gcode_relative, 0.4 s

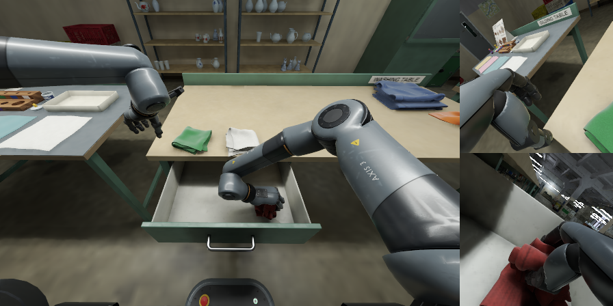R 428 -169 660, 5 -38 -92, -6 -93 38, 14, tips 17 31 124, 25 62 125, 6 61 125, -13 55 121. L 565 275 916, 15 8 -99, -50 -85 -14, 54, tips 17 -12 123, 27 -82 124, 6 -82 125, -16 -82 121. Base. Head 0 45. Camera 132 0 1238, 71 0 -71, 0 -100 0

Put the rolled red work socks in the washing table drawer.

T1 G91 G1 X0.1 Y1.1 Z0.6 A-1.4 B0.0 C0.0 S0.0
T2 G91 G1 X0.0 Y0.0 Z0.0 A0.0 B0.0 C0.0 S53.7
